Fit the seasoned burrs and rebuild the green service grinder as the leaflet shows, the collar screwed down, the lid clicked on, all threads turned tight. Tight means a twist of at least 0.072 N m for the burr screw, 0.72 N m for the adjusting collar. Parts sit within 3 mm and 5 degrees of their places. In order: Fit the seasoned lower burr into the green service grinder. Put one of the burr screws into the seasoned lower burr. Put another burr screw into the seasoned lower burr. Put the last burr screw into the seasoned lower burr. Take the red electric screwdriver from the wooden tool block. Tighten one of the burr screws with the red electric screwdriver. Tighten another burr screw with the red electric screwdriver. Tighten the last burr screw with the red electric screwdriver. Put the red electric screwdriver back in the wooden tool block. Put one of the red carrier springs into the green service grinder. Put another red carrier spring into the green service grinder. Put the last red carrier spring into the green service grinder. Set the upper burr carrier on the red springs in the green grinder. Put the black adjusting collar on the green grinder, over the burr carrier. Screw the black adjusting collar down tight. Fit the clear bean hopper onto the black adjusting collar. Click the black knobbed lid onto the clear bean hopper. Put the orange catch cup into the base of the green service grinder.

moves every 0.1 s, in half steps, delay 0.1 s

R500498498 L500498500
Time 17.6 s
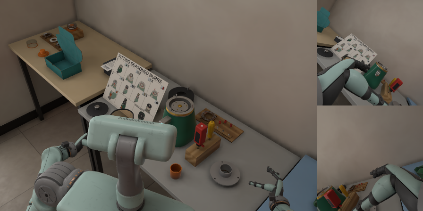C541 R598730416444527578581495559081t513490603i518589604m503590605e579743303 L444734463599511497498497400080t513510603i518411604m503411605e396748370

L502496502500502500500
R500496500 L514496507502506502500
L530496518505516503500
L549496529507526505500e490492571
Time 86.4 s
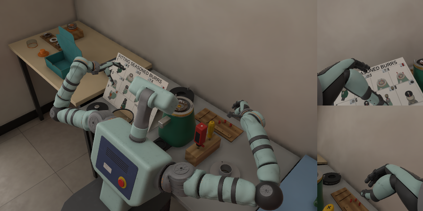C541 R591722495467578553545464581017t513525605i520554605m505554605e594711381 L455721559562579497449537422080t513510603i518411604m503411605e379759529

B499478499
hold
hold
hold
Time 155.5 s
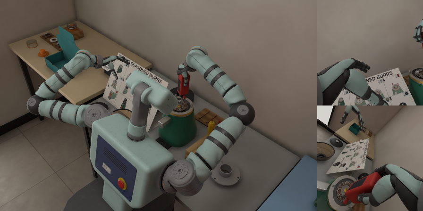C541 R531701526504600499466502594036t516513604i518561605m504562605e578680447 L458708556562578496449537422080t513510603i518411604m503411605e367720504

hold
hold
hold
hold
R500506497
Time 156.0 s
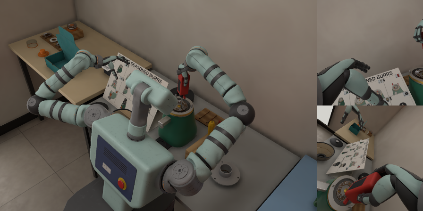C541 R531701526504600499466502594036t516513604i518561605m504562605e578680447 L458708556562578496449537422080t513510603i518411604m503411605e367721504

hold
hold
hold
hold
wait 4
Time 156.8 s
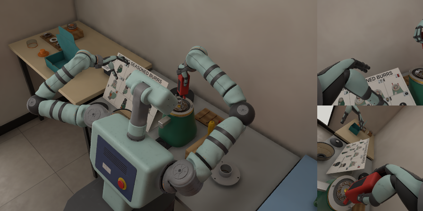C541 R531701526504600499466502594036t515513604i518561605m504562605e578680447 L458708556562578496449537422080t513510603i518411604m503411605e367721504

hold
hold
Rt512534489i497479494m500486497
Rt518534489
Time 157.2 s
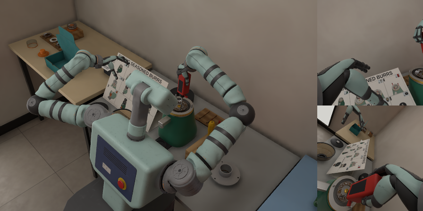C541 R531701526503600500465501594035t502514603i519559605m505565606e578680447 L458708556562578496449537422080t513510603i518411604m503411605e367720504

Rt521534489i497481494
Rt522534488i499481494
Rt523535488
hold
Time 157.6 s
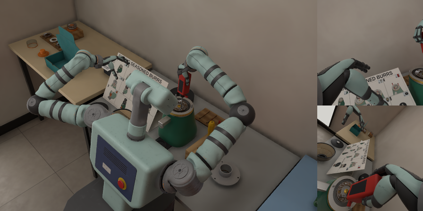C541 R531701526503600500464501593036t504514603i518560605m506565606e578681447 L458708556562578496449537422080t513510603i518411604m503411605e367720504

R500496497500498500500
R500498497499494499500
R500502494499488499500
R500500494499480499500
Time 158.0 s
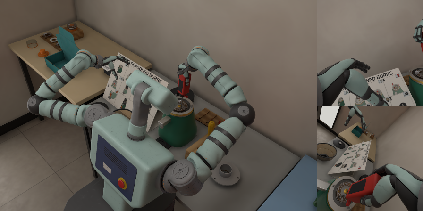C541 R531701526503600500459501591036t508513604i518560605m506564606e578681447 L458708556562579496449536422080t513510603i518411604m503411605e367721504

R498498496499478499500t519535487m498486496
R498496496499482499500
R498494496499484499500
R497492494500486500500
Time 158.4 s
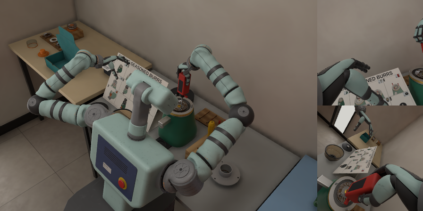C541 R531701526504600500442502582036t514513604i517561605m504563606e578685450 L458708556562579496449536422080t513510603i518411604m503411605e367721504

R498488493500490500500t514535487m500489496
R498480493
R497476494500504500500
R496476493t499533489m500488496
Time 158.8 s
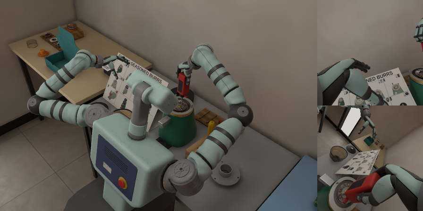C541 R531701526504600500438503578036t517513604i517561605m504562606e578685450 L458708556562579496449536422080t513510603i518411604m503411605e367721504

hold
hold
hold
R500478494500494500500
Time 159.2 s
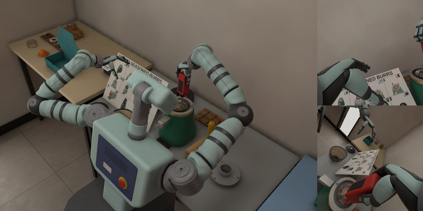C541 R531700526504600500439502579036t511513604i517561605m504563606e578685450 L458708556562579496449536422080t513510603i518411604m503411605e367721503

R500478494500486500500
R498476493500498500500
R498474493500512500500
R498488493499502499500
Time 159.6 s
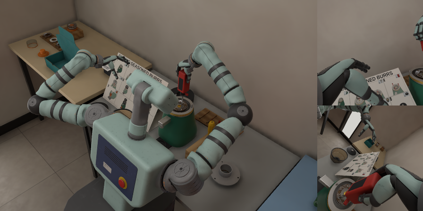C541 R531697526503600501436501577036t513514604i517562605m503563606e577685451 L458708556562578496449537422080t513510603i518411604m503411605e367721503

R501496499499488499500
R503500503499490499500
hold
Rt502533490
